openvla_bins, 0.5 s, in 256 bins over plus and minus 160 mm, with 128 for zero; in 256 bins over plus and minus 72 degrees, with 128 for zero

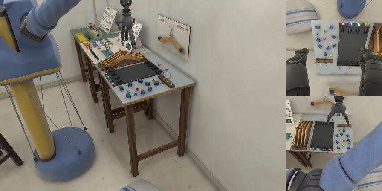R -98 -367 1491, 4 84 54, -40 -48 78, 152, tips 0 -92 177, 15 90 178, -15 90 178. Base. Camera 1651, -4 -84 -54

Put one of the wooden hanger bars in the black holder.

126 126 147 127 127 129 242 128 136 128 128 120 128 128 120 128 128 128 128
